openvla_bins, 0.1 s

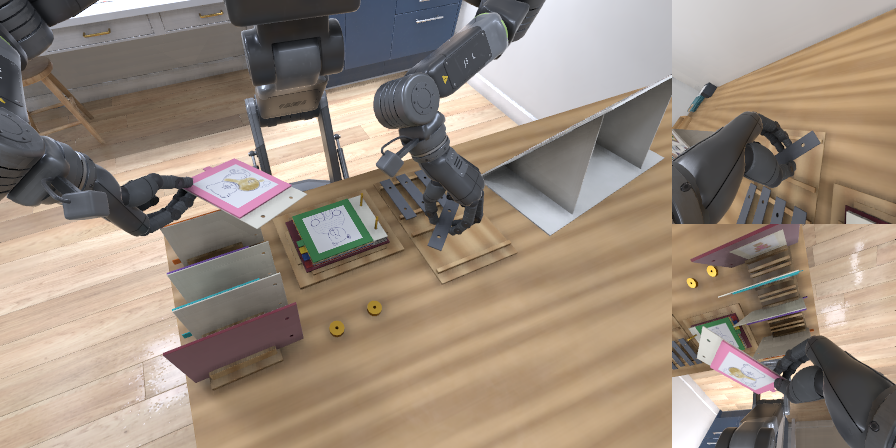R -218 -52 507, 50 -42 76, -18 81 56, 0, tips 16 40 124, 25 54 125, 7 54 125, -10 43 56, -22 42 51. L 189 -4 611, 2 62 78, -89 -35 30, 19, tips 15 -30 124, 23 -64 125, 6 -64 125, -10 -41 59, -20 -38 55. Base. Camera 556, 0 -62 -79

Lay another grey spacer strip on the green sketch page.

128 128 128 128 128 128 0 128 128 128 128 128 128 128 128 128 128 128 128 128 128 128 124 128 128 128 142 145 13 128 128 128 128 128 128 128 128 128 128 128 128 128 128 128 128 128 128
